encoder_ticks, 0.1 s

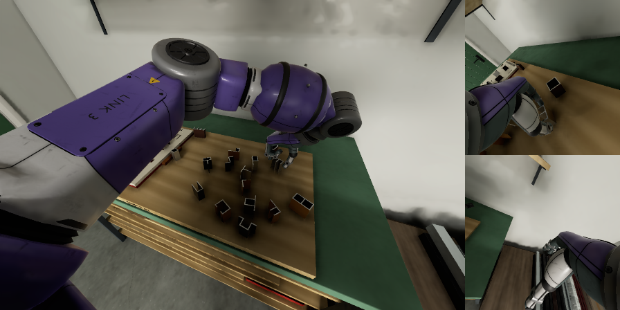R joints 169 75 -77 115 -85 115 -129, 369 -340 365, 0 0 -100, 97 -26 0, 96, tips 15 -12 123, 21 106 124, 4 106 125, -13 107 122. L joints 134 10 -111 79 81 -102 137, 580 77 56, 0 0 -100, -30 -95 0, 25, tips 15 -19 125, 15 -75 126, 6 -44 74, -10 -40 66. Torso joints 352. Base. Head 27 40. Camera 184 39 390, 68 35 -64, 45 -89 0
3969,2903,1168,3353,1086,3360,584,96,15,-12,123,21,106,124,4,106,125,-13,107,122,3573,2166,787,2942,2971,888,3610,25,15,-19,125,15,-75,126,6,-44,74,-10,-40,66,352,0,0,2048,2356,2504

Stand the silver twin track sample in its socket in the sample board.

3969,2903,1168,3353,1086,3360,584,96,15,-12,123,21,106,124,4,106,125,-13,107,122,3567,2165,785,2942,2967,892,3613,17,15,-25,125,15,-69,126,6,-44,74,-10,-40,65,352,0,0,2048,2355,2503
